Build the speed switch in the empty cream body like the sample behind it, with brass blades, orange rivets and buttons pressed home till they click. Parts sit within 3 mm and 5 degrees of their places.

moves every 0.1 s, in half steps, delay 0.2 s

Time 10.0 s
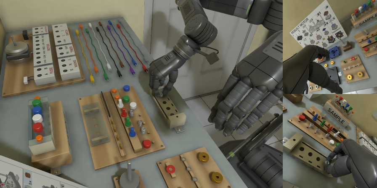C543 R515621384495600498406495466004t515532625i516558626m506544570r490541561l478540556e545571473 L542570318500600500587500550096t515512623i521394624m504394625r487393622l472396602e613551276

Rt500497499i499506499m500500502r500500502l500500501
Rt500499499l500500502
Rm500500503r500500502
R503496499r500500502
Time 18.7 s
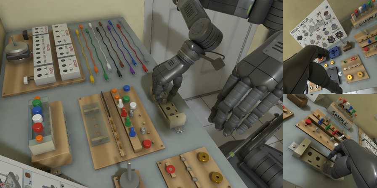C543 R518621378496600498406496466010t515529625i515564626m507543571r491540563l479540557e542568466 L542570318500600500587500550096t515512623i521394624m504394625r487393622l472396602e613550276

R502476497500502500500
R496476491500510500500m499500502l500500501
R492482482499516502500
R488488474501524503500
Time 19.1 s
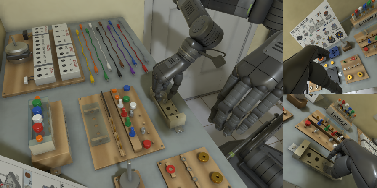C543 R518619377496600498406496467009t515529625i515564626m507543573r491540565l478540559e542568466 L542569318500600500587500550096t515512623i521394624m504394625r487393622l472396602e613550276

R484490467502532501500
R484492465502536501500
R484494465500538500500
R484494467499540502500e480488428
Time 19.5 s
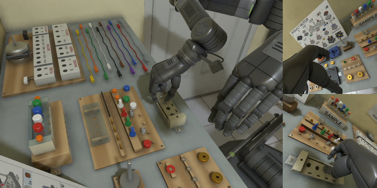C543 R515617372495600500401495484009t515529625i515564626m506543574r491540566l478540559e538566458 L541570318500600500587500550096t515512623i521394624m504394625r487393622l472396602e613550276

R483494469499540502500
R483494469501540503500
R485496470502540501500
R486498468500540500500
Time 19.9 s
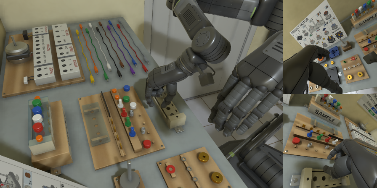C543 R511616366495600500401495511009t515529625i515564626m506543574r491540566l478540559e534564444 L542570318500600500587500550096t515512623i521394624m504394625r487393622l472396602e613551276

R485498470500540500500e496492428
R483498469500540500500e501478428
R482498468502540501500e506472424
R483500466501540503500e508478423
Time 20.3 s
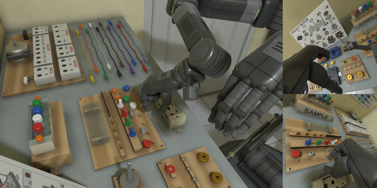C543 R508616360495600502407495538009t515529625i515564626m506543574r491540566l478540559e533564430 L541570318500600500587500550096t515512623i521394624m504394625r487393622l472396602e613551276

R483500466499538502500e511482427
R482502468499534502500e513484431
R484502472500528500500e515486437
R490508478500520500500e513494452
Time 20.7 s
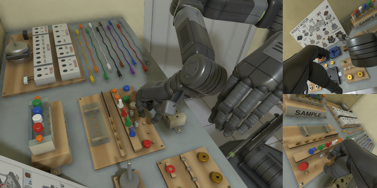C543 R504617353496600503421494561009t515529625i515564626m506543574r491540566l478540559e534559415 L542570318500600500587500550096t515512623i521394624m504394625r487393622l472396602e613551276

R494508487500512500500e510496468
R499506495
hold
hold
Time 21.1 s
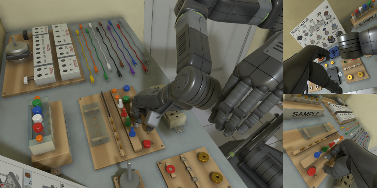C543 R502619349496600504429494570009t515529625i515564626m506543574r491540566l478540559e537557406 L542569318500600500587500550096t515512623i521394624m504394625r487393622l472396602e613550276

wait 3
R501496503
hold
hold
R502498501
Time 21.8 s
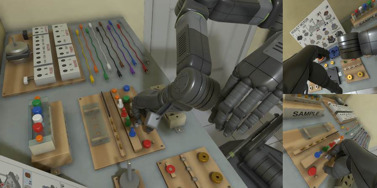C543 R502619349496600504429494570009t515529625i515564626m506543574r491540566l478540559e537557405 L542570318500600500587500550096t515512623i521394624m504394625r487393622l472396602e613550276

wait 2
R498490508500506500500
R492482514500512500500e505482496
R483482520499520502500e506480494
R480490525499522502500e503490495
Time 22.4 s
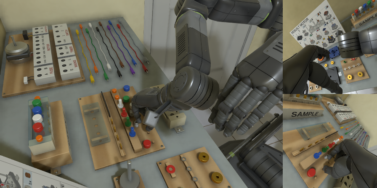C543 R501618350496600504431494572009t515529625i515564626m506543574r491540566l478540559e537557405 L542570318500600500587500550096t515512623i521394624m504394625r487393622l472396602e613550276

R481504524500520500500
R488514516500514500500
R495514509
hold
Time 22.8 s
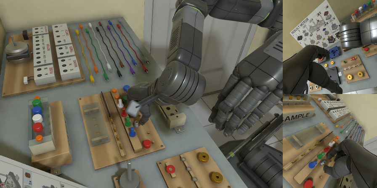C543 R497617354497600504441494581009t515529625i515564626m506543574r491540566l478540559e537554405 L542569318500600500587500550096t515512623i521394624m504394625r487393622l472396602e613550276

hold
hold
R502506501
R502514501
R502520501
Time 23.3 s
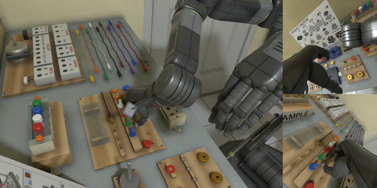C543 R496619355497600504442494581009t515529625i515564626m506543574r491540566l478540559e537555405 L542569318500600500587500550096t515512623i521394624m504394625r487393622l472396602e613550276

R503516499
R503508499
hold
hold
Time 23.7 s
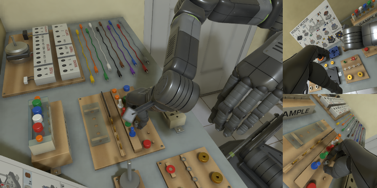C543 R496623355497600505442494581009t515529625i515564626m506543574r491540566l478540559e537557405 L542570318500600500587500550096t515512623i521394624m504394625r487393622l472396602e613550276

Rt500504500i500495500
Rt500506500i501493500
Rt500506500i501492500
Rt500506500i501492500
Rt500502499i500496499
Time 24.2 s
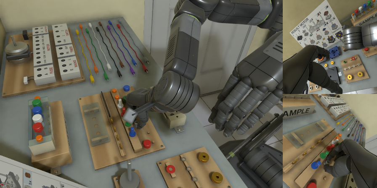C543 R496623355497600505442494581003t515533625i516559626m506543574r491540566l478540559e537558405 L542569318500600500587500550096t515512623i521394624m504394625r487393622l472396602e613550276

Rt501505498i501493497m500500498r499500499l501500499
Ri501494497m501500497r500500497l501500498
Ri501495498
R502496501i501496499m500500497r500500497l500500497
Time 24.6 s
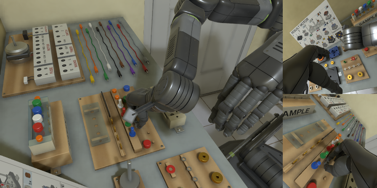C543 R496623355497600505442494581001t515534625i516556626m506543574r490540565l479540559e537558405 L542570318500600500587500550096t515512623i521394624m504394625r487393622l472396602e613550276

R503488502
R505478503500498500500
R510476506501490498500t500505499m500500498r500501499
R515480509499480497500
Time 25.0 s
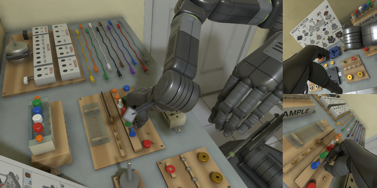C543 R497622355497600505442494581001t515534624i516557626m506543570r490540562l479540556e537557405 L542570318500600500587500550096t515512623i521394624m504394625r487393622l472396602e613550276

R521488515499472495500
R525490517499466495500
R526490518499464495500
R527492516497462493500
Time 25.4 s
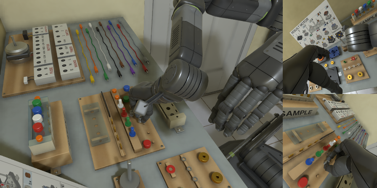C543 R500619357498600504431496572001t515534625i516557626m506543569r490541561l479540556e536554410 L542569318500600500587500550096t515512623i521394624m504394625r487393622l472396602e613550276

R526492515498462492500
R523494516498460492500
R522494513497460493500
R524494514497460493500
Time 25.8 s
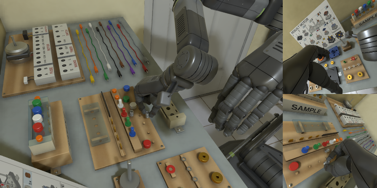C543 R504618360502600503415501552001t515534625i516557626m506543569r490541561l479540556e535551421 L542569318500600500587500550096t515512623i521394624m504394625r487393622l472396602e613550276

R524494514499460495500
R522494513499462495500
R522494513497462493500
R524496514497462493500
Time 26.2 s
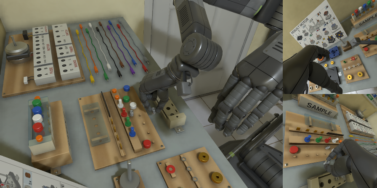C543 R508617363505600502405505530001t515534625i516557626m506543569r490541561l479540556e535550432 L542570318500600500587500550096t515512623i521394624m504394625r487393622l472396602e613550276

R523498516497460493500
R524498514499460495500
R526498515500460493500e507504546
R527498516497462493500e513504545
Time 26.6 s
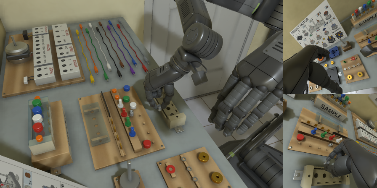C543 R512617366509600502400509504001t515534625i516557626m506543569r490541561l479540556e536551442 L542569318500600500587500550096t515512623i521394624m504394625r487393622l472396602e613550276

R527500516497466493500
R526500515499470495500
R520506510500478496500
R513508505499484497500
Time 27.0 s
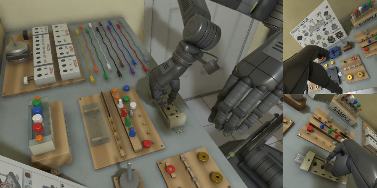C543 R518617369513599504404513475001t515534625i516557626m506543569r490541561l479540556e538552451 L542569318500600500587500550096t515512623i521394624m504394625r487393622l472396602e613550276

R508506502
hold
hold
R503498499
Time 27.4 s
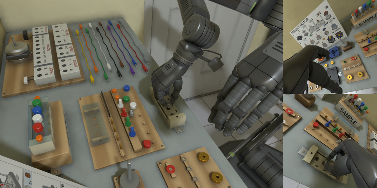C543 R520618371514599505407515466001t515534625i516557626m506543569r490541561l479540556e539554455 L541570318500600500587500550096t515512623i521394624m504394625r487393622l472396602e613551276

hold
hold
hold
R504498498
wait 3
R500502500
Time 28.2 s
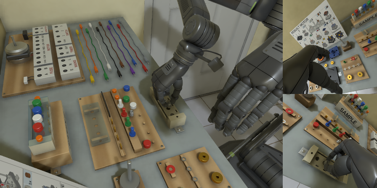C543 R520619370514599505407515466001t515534625i516557626m506543569r490541561l479540556e539554455 L542570318500600500587500550096t515512623i521394624m504394625r487393622l472396602e613551276

R500506500
R500506500
R503504499
R503502499498500508500
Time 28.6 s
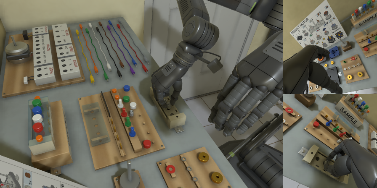C543 R520620370514599505407515466001t515534625i516557626m506543569r490541561l479540556e539554455 L542570318500600500587500550096t515512623i521394624m504394625r487393622l472396602e613550276

R504500500496500514500
R506500501492500521500
R508500502492500525500
R511502502491500523500
